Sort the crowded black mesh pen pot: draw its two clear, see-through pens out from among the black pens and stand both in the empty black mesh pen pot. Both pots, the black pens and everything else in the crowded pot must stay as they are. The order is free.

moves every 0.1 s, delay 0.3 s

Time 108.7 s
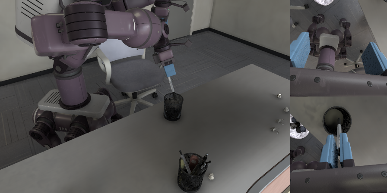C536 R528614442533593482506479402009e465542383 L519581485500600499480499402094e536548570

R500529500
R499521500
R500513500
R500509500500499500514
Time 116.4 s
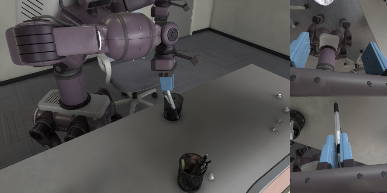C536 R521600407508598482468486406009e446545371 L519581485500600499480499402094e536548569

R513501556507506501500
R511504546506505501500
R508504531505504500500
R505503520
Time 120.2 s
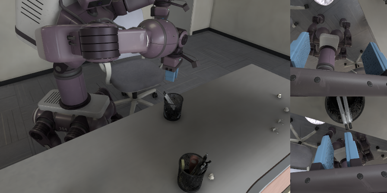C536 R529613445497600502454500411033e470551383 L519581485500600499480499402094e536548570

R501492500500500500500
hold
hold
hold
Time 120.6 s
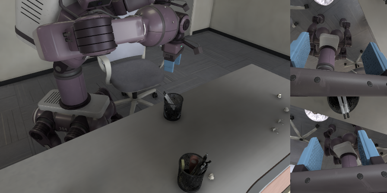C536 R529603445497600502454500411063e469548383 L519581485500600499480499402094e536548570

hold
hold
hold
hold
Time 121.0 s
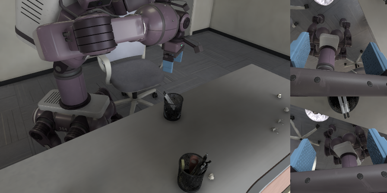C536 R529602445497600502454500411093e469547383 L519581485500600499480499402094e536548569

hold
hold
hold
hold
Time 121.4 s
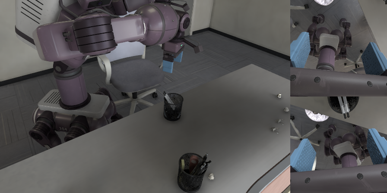C536 R529602445497600502454500411093e469547383 L519581485500600499480499402094e536548569

hold
hold
hold
hold
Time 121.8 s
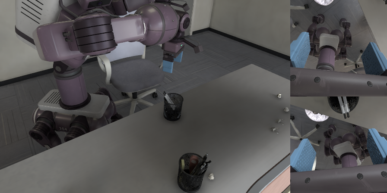C536 R529602445497600502454500411093e469547383 L519581485500600499480499402094e536548569

done
